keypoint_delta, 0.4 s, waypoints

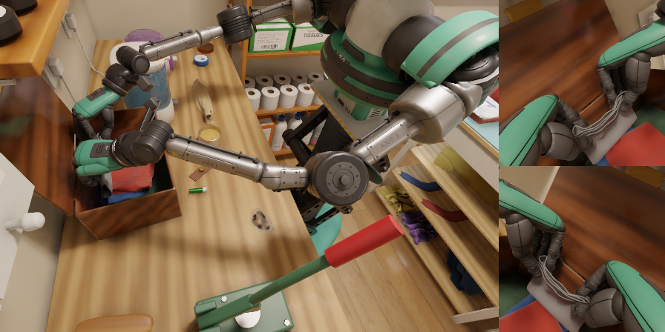R -332 486 435, -9 94 -33, -73 -29 -62, 1, tips 16 36 126, 22 51 126, 4 52 126, -13 47 122, -28 49 109. L -295 483 357, -30 94 18, 95 29 6, 0, tips 16 -38 125, 23 -53 127, 4 -52 126, -13 -47 121, -28 -49 110. Base. Camera 614, 7 78 63, 100 -10 0

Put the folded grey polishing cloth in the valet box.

R500521502517502508523507513t503534485i497482492m500491495l500501500 L502522499515500510523506510t503467484i496520491m501509495r500500500l500500500
